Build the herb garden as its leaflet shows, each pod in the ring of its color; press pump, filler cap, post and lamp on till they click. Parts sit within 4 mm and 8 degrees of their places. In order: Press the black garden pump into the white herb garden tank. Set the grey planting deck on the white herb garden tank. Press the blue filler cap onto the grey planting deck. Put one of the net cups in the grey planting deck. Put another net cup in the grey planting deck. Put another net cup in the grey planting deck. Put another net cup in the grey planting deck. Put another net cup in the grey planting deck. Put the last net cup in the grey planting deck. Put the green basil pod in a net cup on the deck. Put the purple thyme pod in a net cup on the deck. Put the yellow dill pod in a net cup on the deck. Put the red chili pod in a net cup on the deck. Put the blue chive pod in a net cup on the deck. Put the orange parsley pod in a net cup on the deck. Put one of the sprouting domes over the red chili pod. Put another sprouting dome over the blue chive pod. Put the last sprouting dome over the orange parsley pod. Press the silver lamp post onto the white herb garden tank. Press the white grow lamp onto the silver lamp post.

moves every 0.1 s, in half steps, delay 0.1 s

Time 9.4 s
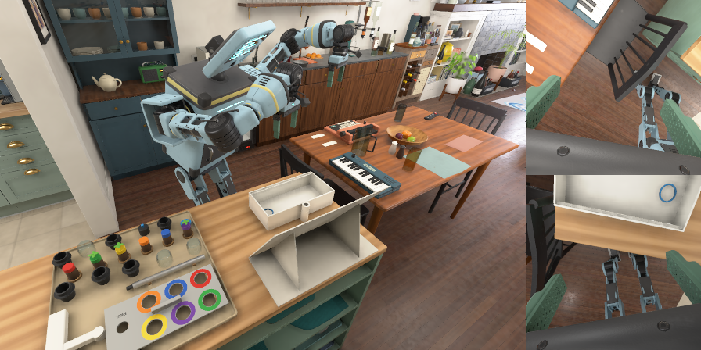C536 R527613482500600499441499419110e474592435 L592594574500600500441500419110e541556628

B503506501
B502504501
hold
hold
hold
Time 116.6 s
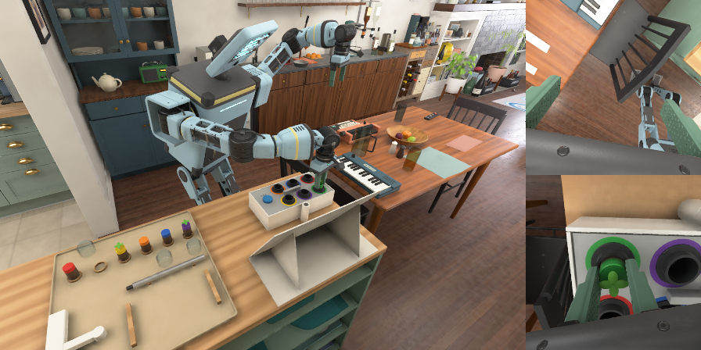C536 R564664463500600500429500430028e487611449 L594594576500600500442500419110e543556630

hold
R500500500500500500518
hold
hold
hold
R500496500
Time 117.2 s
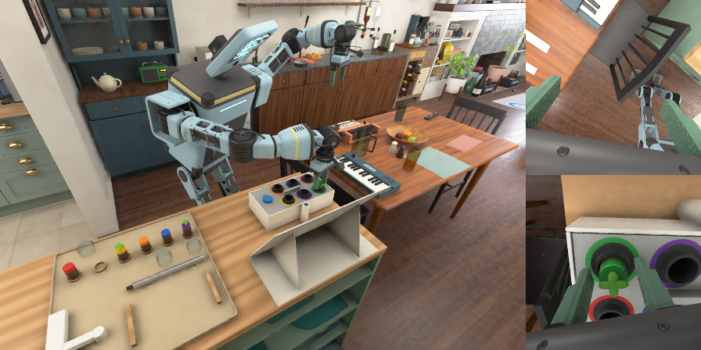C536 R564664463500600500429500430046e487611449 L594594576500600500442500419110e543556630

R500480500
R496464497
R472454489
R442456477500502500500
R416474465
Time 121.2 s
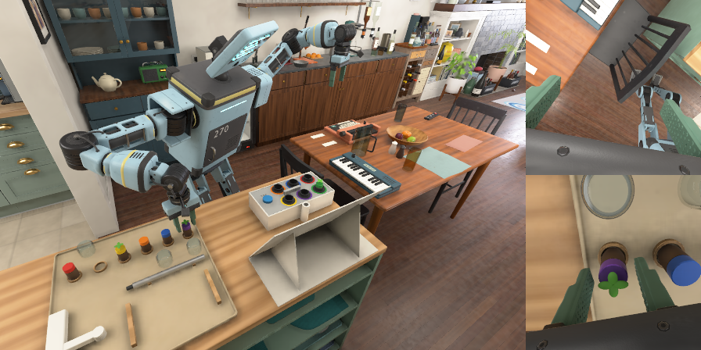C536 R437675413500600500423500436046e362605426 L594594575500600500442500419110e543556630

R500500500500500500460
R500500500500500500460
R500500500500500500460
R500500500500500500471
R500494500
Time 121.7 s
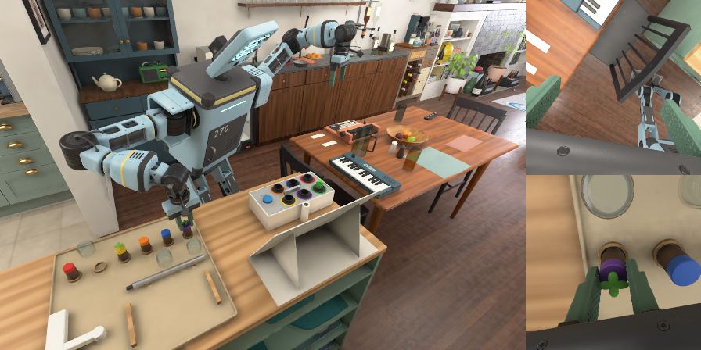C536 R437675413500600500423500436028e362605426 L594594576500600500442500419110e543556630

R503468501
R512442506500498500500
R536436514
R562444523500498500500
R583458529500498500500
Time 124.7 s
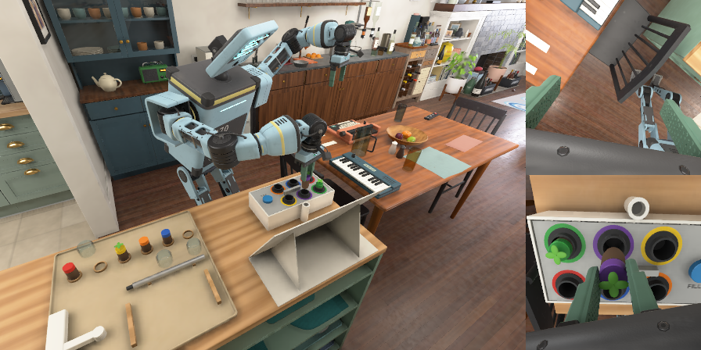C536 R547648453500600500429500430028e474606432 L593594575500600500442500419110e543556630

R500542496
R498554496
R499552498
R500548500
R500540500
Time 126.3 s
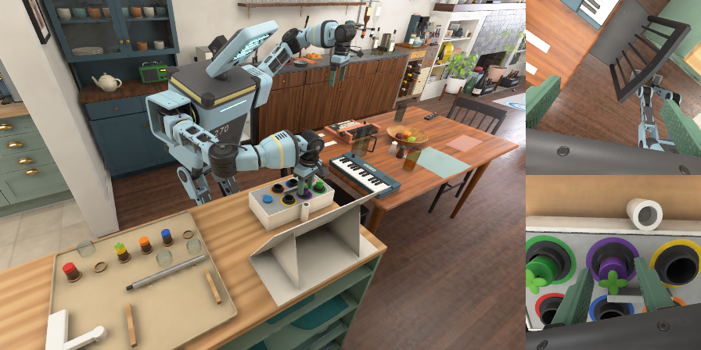C536 R547663453500600500429500430046e473614431 L594594575500600500442500419110e543556630

R456452481e463476465
R427464469
R410482461500502500500
R402502458
R400506457501502502500
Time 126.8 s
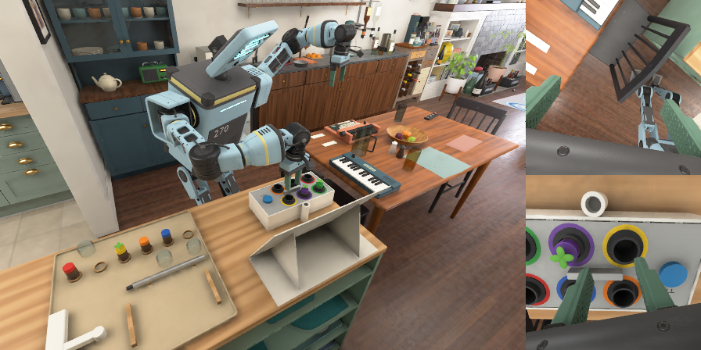C536 R531654446501600499428500430046e461610421 L593594575500600500442500419110e543556630

R400508457501502502500
R400508459e399502462
R398508458501502502500e396498468
R400508457e393500476
R400510457e392502483
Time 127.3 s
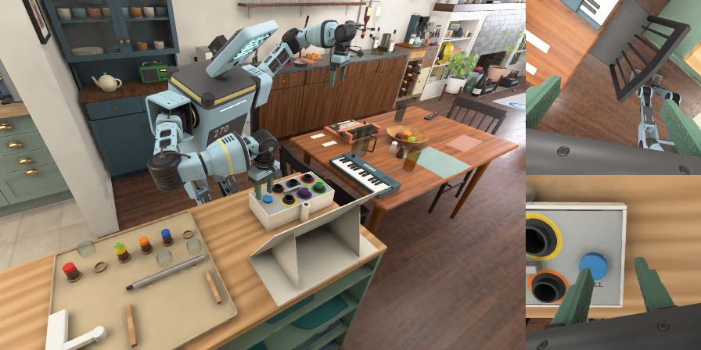C536 R504656434500600500427500432046e434611409 L594594576500600500442500419110e543556630

R400508457500502500500e389498491
R400508459
R400506459
R400508457501502502500
R400508457
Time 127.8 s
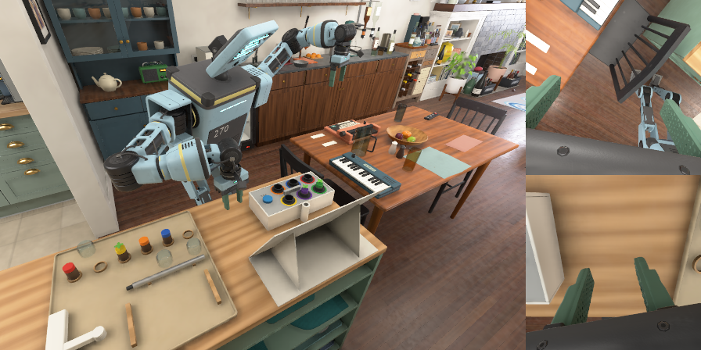C536 R476658423501600500426500432046e403611408 L594594576500600500442500419110e543556630

R402508458
R400508459501502502500
R400508457
R400508457498502501500
R402508458498502501500
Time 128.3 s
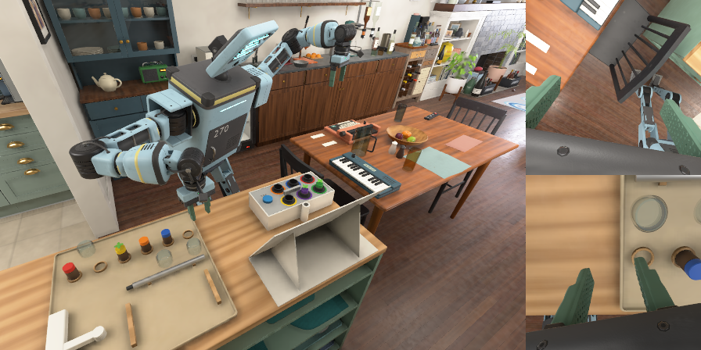C536 R449661411500600500425500433046e374607418 L594594576500600500442500419110e543556630

R402508458500502500500
R400508457e431486560
R400506459e441490557
R401506457500502500500e447486557
R400508457e458486551
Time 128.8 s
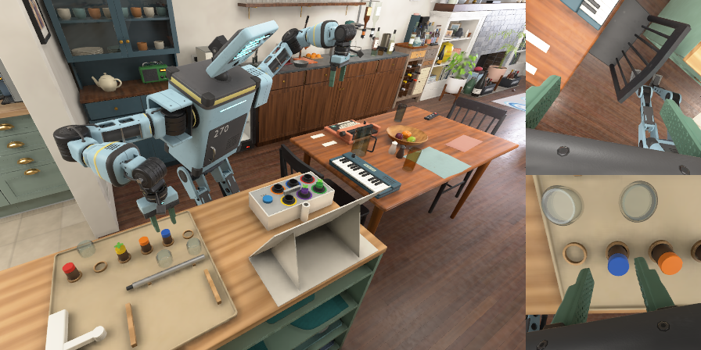C536 R422662400501600500425501434046e354602433 L594594576500600500442500419110e543556630

R400510459499502503500e464492546
R402506458498502501500e471492541
R406506461e475492536
R416506465500502500500e484496526
R441504475
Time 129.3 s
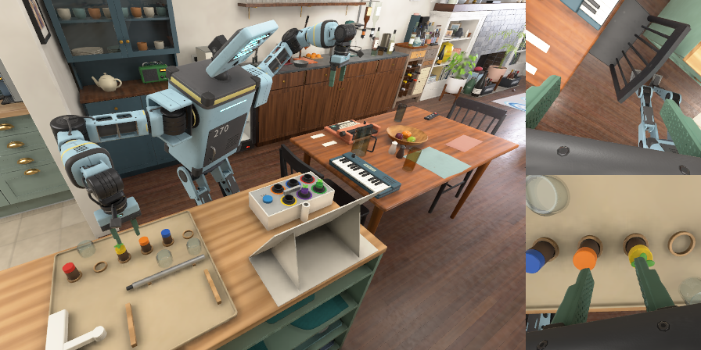C536 R396665389501600500423501436046e345599446 L593594576500600500442500419110e543556630

R474502488
hold
R500500500
hold
R502510499
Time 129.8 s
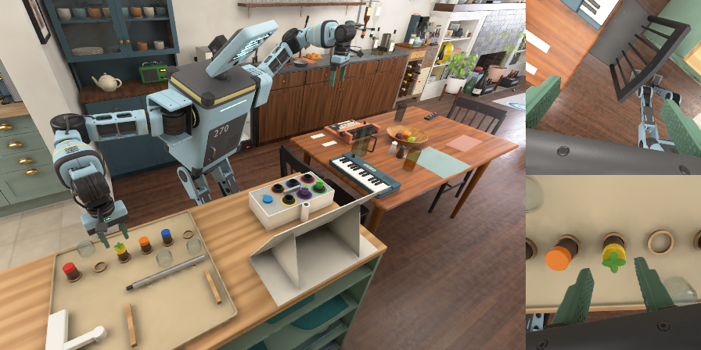C536 R390665387501600500423500436046e344599448 L594594576500600500442500419110e543556630

R503530496
R503544496
R501546497
R499534498
R500516500
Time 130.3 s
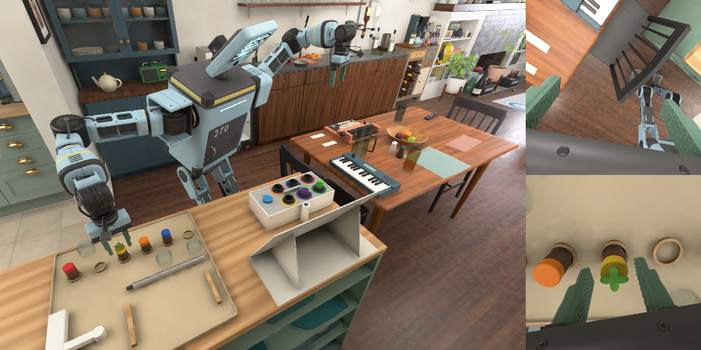C536 R391674386501600500423501436046e345600446 L594594575500600500442500419110e543556630

hold
hold
hold
R500500500500500500460
R500500500500500500460
R500500500500500500460
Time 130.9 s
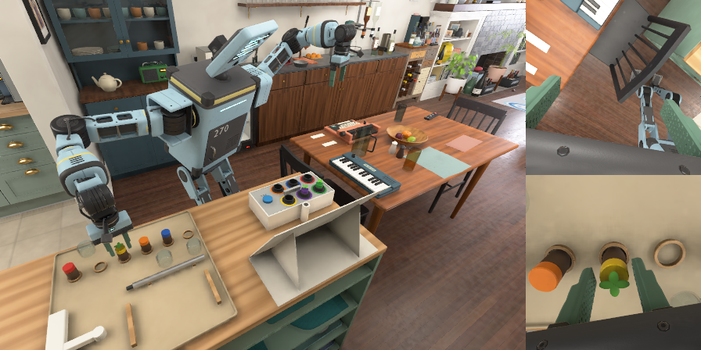C536 R391675386501600500423500436033e345600445 L594594575500600500442500419110e543556630

hold
hold
hold
R500484500
R501454502e495500509
R514430506e495500509
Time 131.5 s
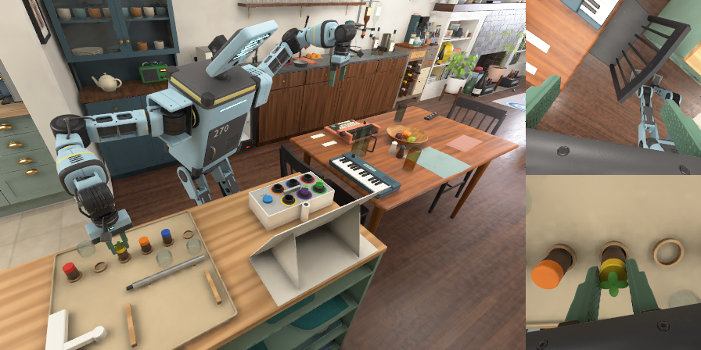C536 R391673386501600500423500436028e345599446 L594594575500600500442500419110e543556630

R536420516500498500500e500500500
R560432524
R580458532501498502500
R592480538
R596488538500498500500
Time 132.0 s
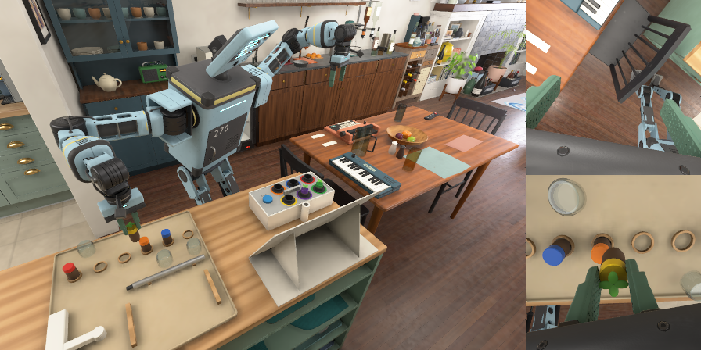C536 R405656392500600500424499435028e346599444 L594594576500600500442500419110e543556630

R599492539
R597492540502498499500
R597492540502498499500
R597492540
R597492540500498500500
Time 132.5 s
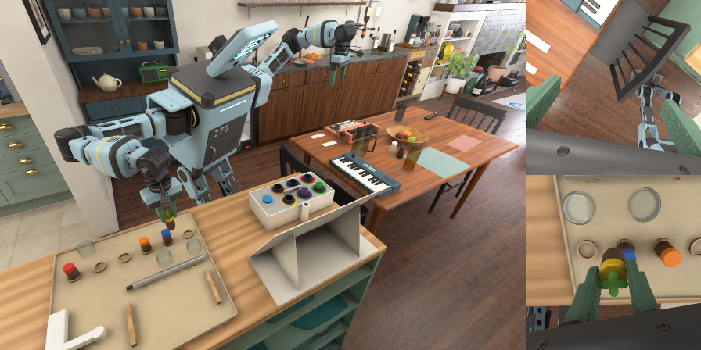C536 R431654403500600500425500434028e357601431 L594594575500600500442500419110e543556630

R599492539
R599494539
R597494540502498499500
R597492540e596514456
R597492540499498498500
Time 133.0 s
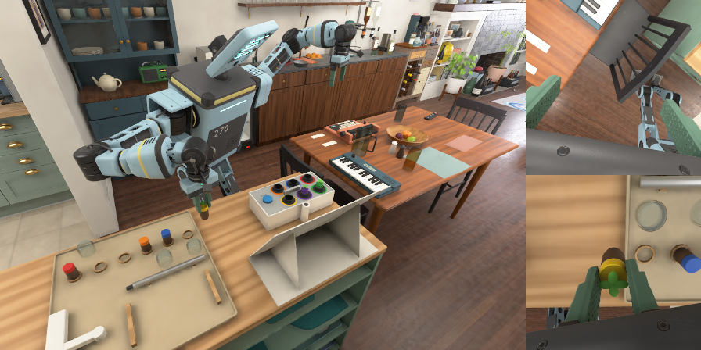C536 R458652414500600500426500433028e379608415 L594594575500600500442500419110e543556630

R597490540499498498500
R598492542
R596492538500498500500
R596494538
R595494541500498500500e604498499
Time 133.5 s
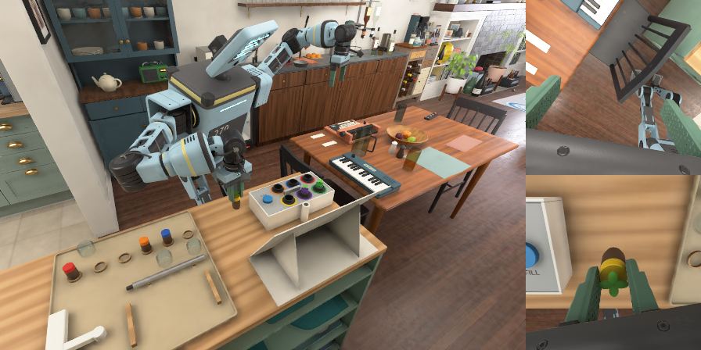C536 R484649425500600500427500432028e408611408 L594594575500600500442500419110e543556630

R598496542
R597496540499498498500
R597498540
R596498538
R596500538502498499500
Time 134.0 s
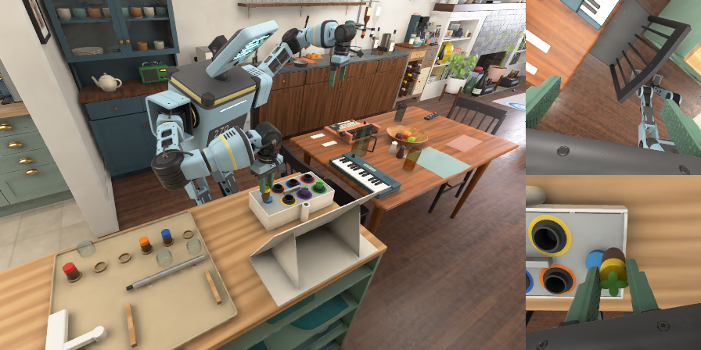C536 R511648436500600500428499431028e437611410 L594594575500600500442500419110e543556630

R589500537
R578502533499498498500e573490536
R555500522
R525498510
hold
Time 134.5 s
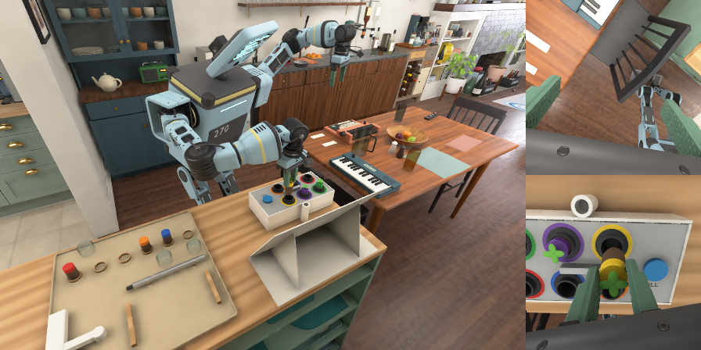C536 R531648444500600500429500430028e458609419 L594594576500600500442500419110e543556630

hold
R499502498
R502514499
R501534497
R498550496
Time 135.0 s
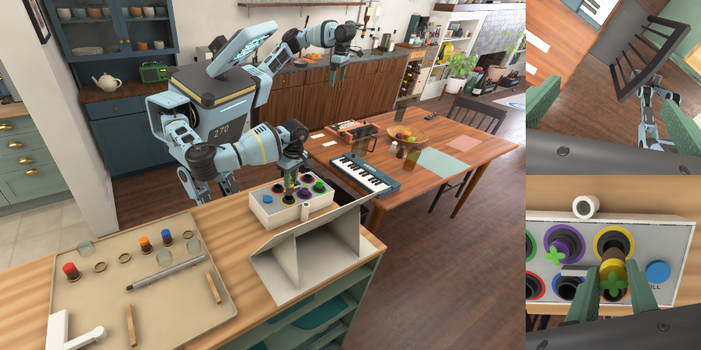C536 R531650444500600500429500430028e459610420 L594594576500600500442500419110e543556630

R499554498
R500552500
R500544500
R500530500
R500514500
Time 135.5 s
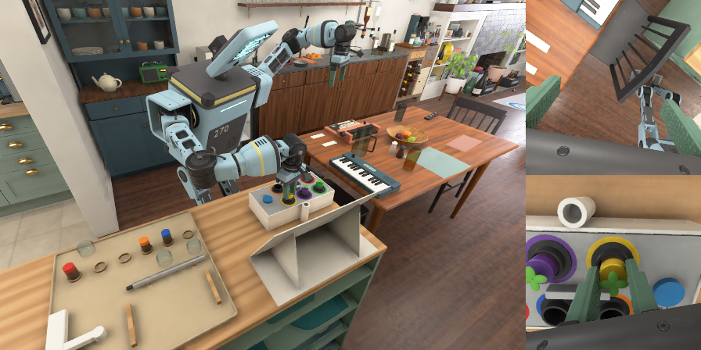C536 R531664444500600500429500430028e458617419 L594594576500600500442500419110e543556630

hold
hold
hold
R500502500500500500518
hold
hold
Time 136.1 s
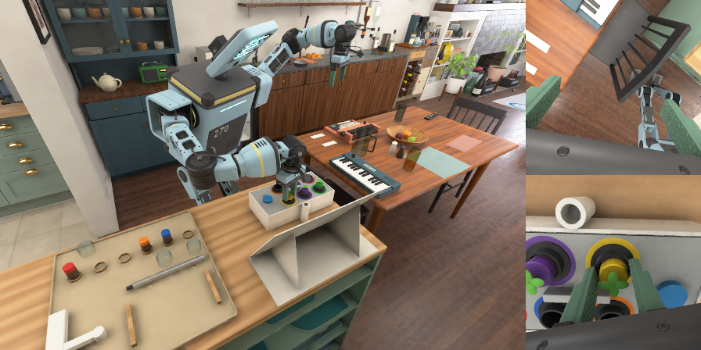C536 R531665444500600500429500430042e457618419 L594594576500600500442500419110e543556630

hold
R500488500
R500470500
R485456492
R456452481e462472476
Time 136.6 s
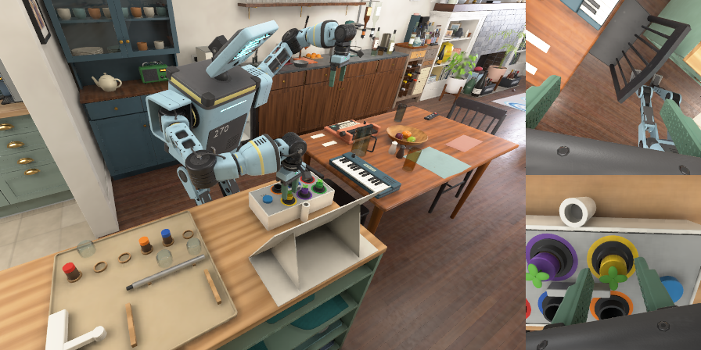C536 R531660443501600500429500430046e458616419 L594594576500600500442500419110e543556630

R427464469
R409486459500502500500
R399504456
R399508456501502502500
R397508457
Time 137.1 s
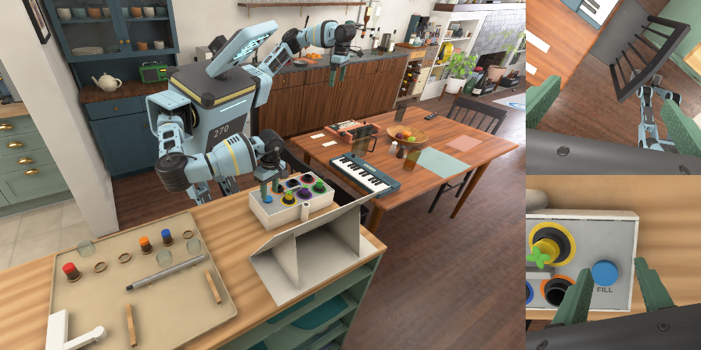C536 R509655434501600499428500430046e439613411 L594594575500600500442500419110e543556630

R397508457501502502500
R398510454e387492492
R399510456e387488501
R397510457500502500500e387488510
R399508456
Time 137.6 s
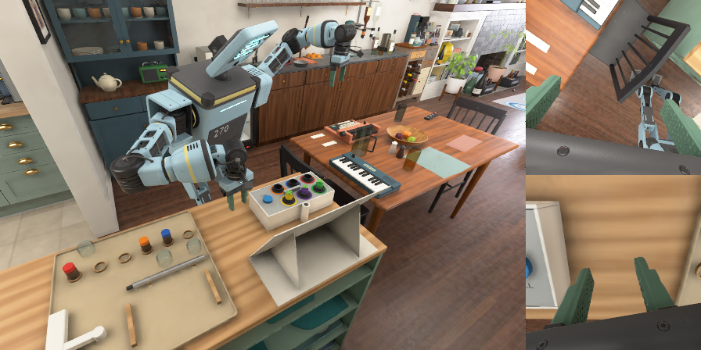C536 R481657422501600500427500431046e408613408 L594594575500600500442500419110e543556630

R399510456
R399508456501502502500
R399510456
R399508456
R399508456498502501500
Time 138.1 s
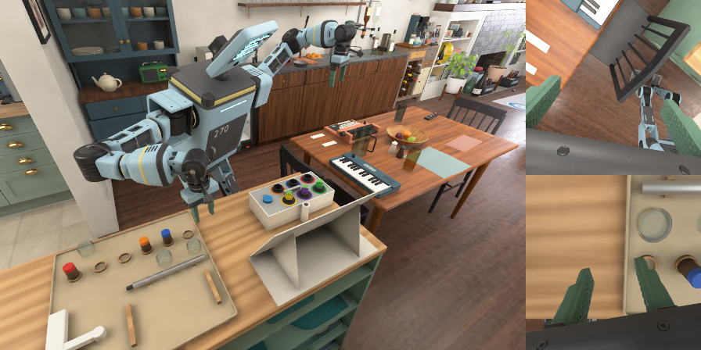C536 R453660409500600500426500432046e378608416 L594594575500600500442500419110e543556630

R399508456
R399508456
R399510456500502500500e438480555
R399510456e446484553
R399508456e456486548
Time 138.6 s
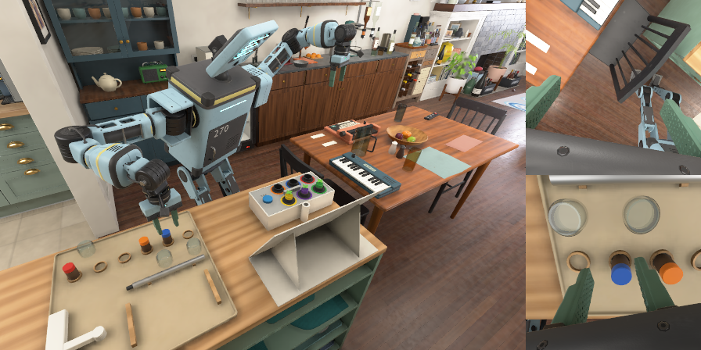C536 R425662397501600500425500434046e357602430 L594593576500600500442500419110e543556630

R397510457501502502500
R399508456
R399508456498502501500
R400510457
R399510456e484500523
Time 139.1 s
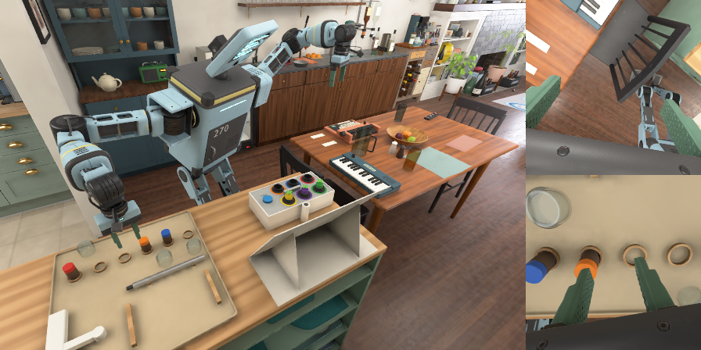C536 R397665385500600500424500435046e348598442 L594594576500600500442500419110e543556630

R399508456500502500500e491506513
R397508457e494504510
R399510456e498504501
R404508458e504506494
R416508463499502503500e506508490
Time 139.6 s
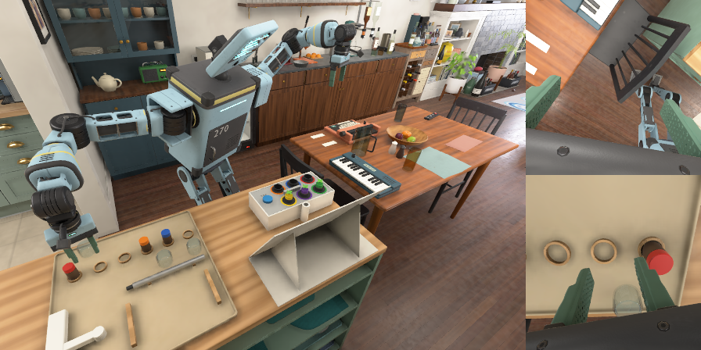C536 R370668373501600500424501435046e345598445 L593593576500600500442500419110e543556630

R439506474
R474502488
hold
hold
hold
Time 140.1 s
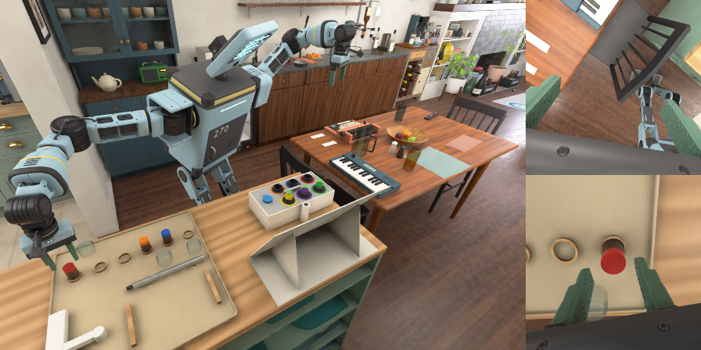C536 R359669368500600500423500436046e346600444 L594594576500600500442500419110e543556630

hold
R499526498
R501546497
R503536496
hold
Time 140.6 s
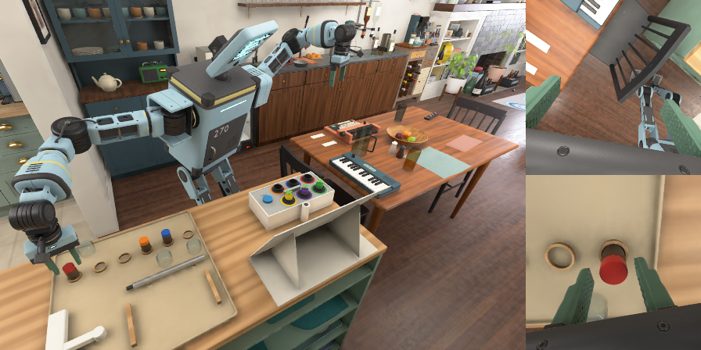C536 R359675368500600500423500436046e347600442 L594594576500600500442500419110e543556630

R498500501
hold
hold
hold
R500500500500500500460
R500500500500500500460
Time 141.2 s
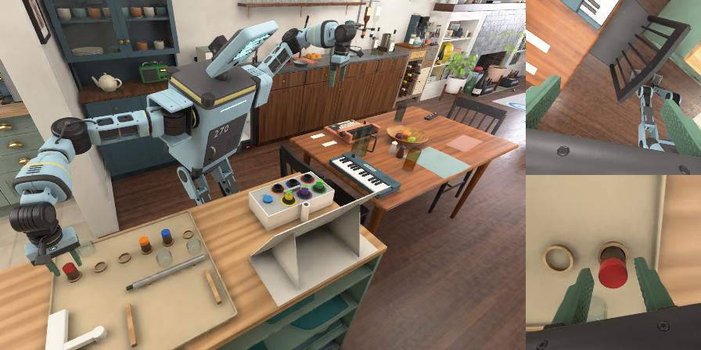C536 R359675368500600500423500436045e347601442 L594594575500600500442500419110e543556630

R500500500500500500461
hold
R503482501
R506450504
R525434515
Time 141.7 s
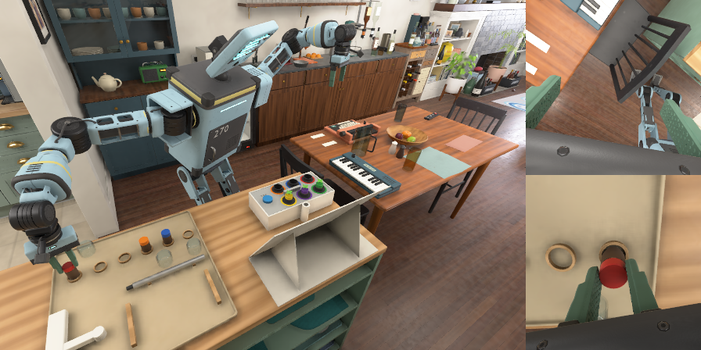C536 R360672368500600500423500436028e347600442 L594594575500600500442500419110e543556630

R556442533500498500500
R580458546
R591474551e490494516
R594482552e494500510
R597486553501498497500e499496503
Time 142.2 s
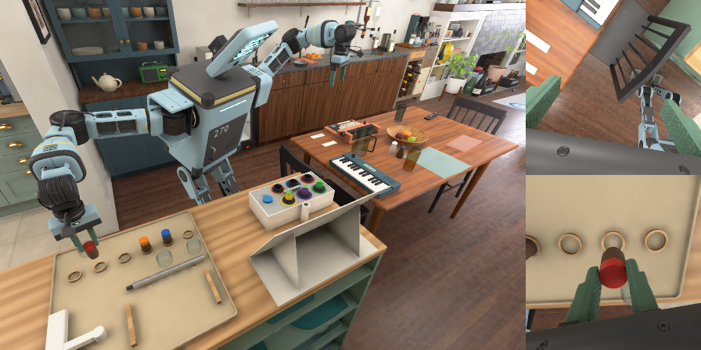C536 R378660379499600499424499435028e344596448 L594594576500600500442500419110e543556630

R598486555e505498493
R598486555e509502487
R595488554e514506478
R598490555502498499500
R597490553
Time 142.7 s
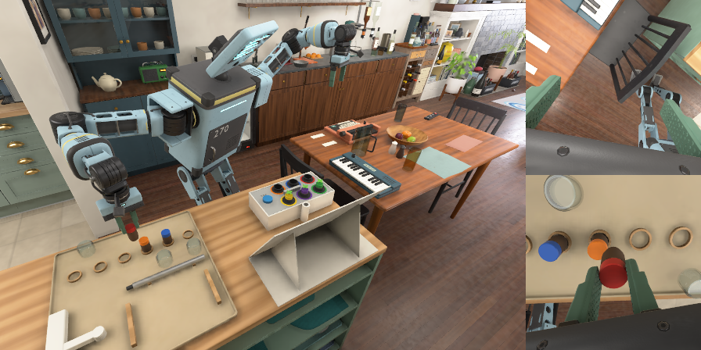C536 R404656393500600499424499435028e345596446 L594594576500600500442500419110e543556630

R596494556
R595492554502498499500
R597492553
R597492553
R595492554
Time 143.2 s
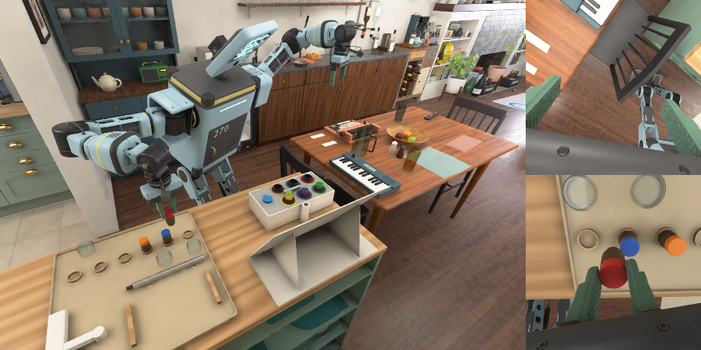C536 R430654408500600500425500434028e354599434 L594594576500600500442500419110e543556630

R595492554
R595492554500498500500
R598492555
R598492555502498499500e607530446
R595492554e614522456
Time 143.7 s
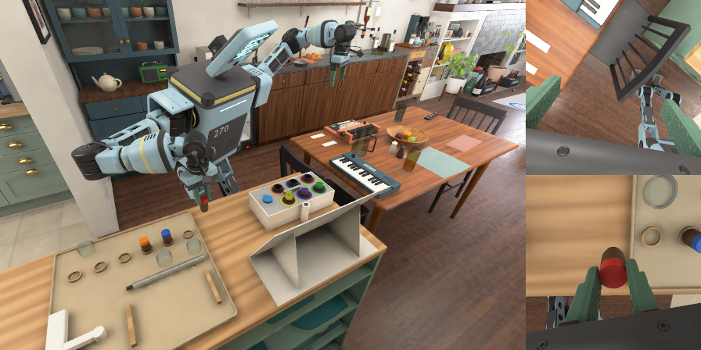C536 R456652423500600500426499433028e377608416 L594594575500600500442500419110e543556630

R597492553e620520464
R595494554500498500500e623518474
R596492556
R596494556
R595494554e614496503
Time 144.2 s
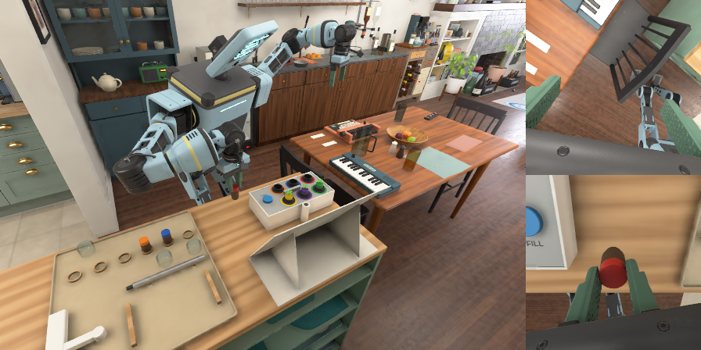C536 R482649438499600500427499432028e410613407 L594594575500600500442500419110e543556630

R597494553501498497500e610482511
R595496554e607486519
R596498556e607480528
R596500556e601474534
R598498555499498498500e598478542
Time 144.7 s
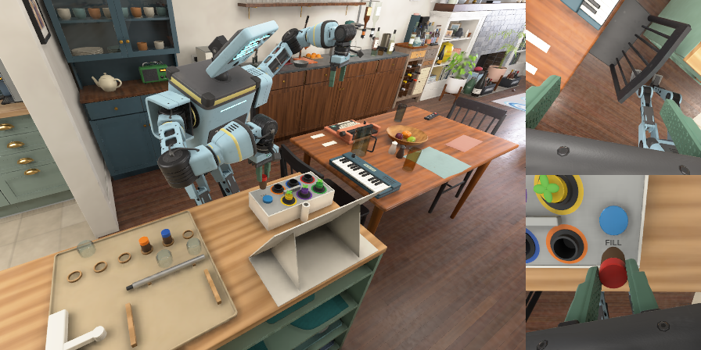C536 R508648453500600500427500431028e441610411 L594594575500600500442500419110e543556630

R595502554e595492550
R597500553e591494556
R595502554e588494562
R595502554500498500500
R597498553
